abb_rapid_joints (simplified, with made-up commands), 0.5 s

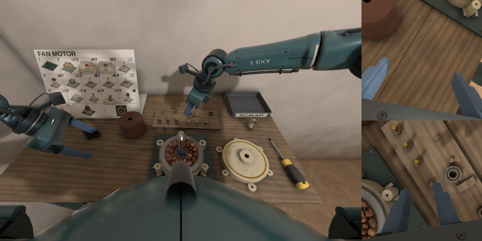R joints 105 25 -115 94 -75 52 -4, 498 -32 119, 12 30 -95, 92 -39 0, 32. L joints 106 95 -111 128 -73 64 -44, 335 290 132, 14 -49 -86, -95 -30 2, 88. Torso joints 385. Base. Head 0 49. Camera 108 0 490, 66 0 -75, 0 -100 0
T_ROB_R: MoveAbsJ [105.1,25.1,-114.6,94.3,-75.5,52.4,-3.8], v10, fine, tool0;
T_ROB_R: g_MoveTo 32.1;
T_ROB_L: MoveAbsJ [106.1,94.8,-111.4,127.8,-72.9,64.2,-44.3], v10, fine, tool0;
T_ROB_L: g_MoveTo 87.7;
Set_torso [385.0];
Set_base [0.0,0.0,0.0];
Set_head [0.1,48.6];

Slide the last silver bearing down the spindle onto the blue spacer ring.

T_ROB_R: MoveAbsJ [94.0,18.8,-113.8,73.6,-73.3,53.8,-20.1], v200, fine, tool0;
Set_base [-0.1,-0.1,0.0];
